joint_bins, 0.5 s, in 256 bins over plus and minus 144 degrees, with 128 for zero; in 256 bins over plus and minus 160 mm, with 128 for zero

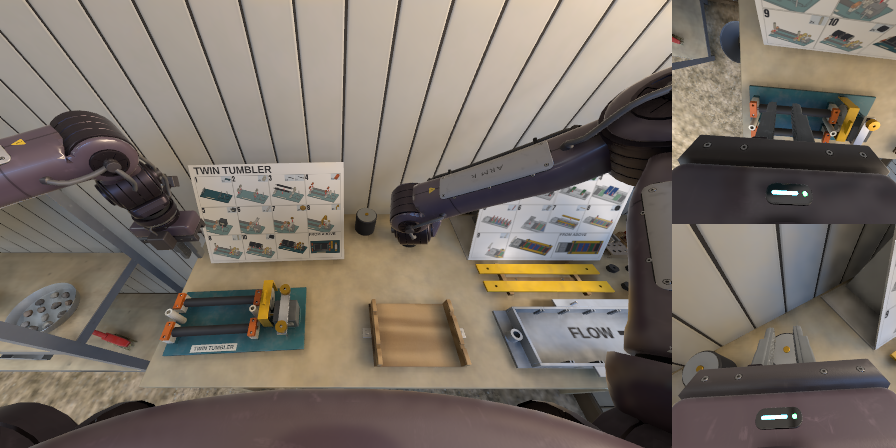R joints 114 22 -141 109 -64 -43 24, 583 -243 134, 73 -38 -57, -46 -89 0, 24. L joints 127 68 -126 114 -84 11 -45, 421 339 177, 0 0 -100, 5 -100 0, 20. Torso joints 771. Base. Head 0 50. Camera 133 1 627, 64 0 -77, 0 -100 0

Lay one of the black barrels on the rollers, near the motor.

122 131 132 126 127 124 125 157 128 128 128 128 128 128 128 46 128 128 128 128 128 128
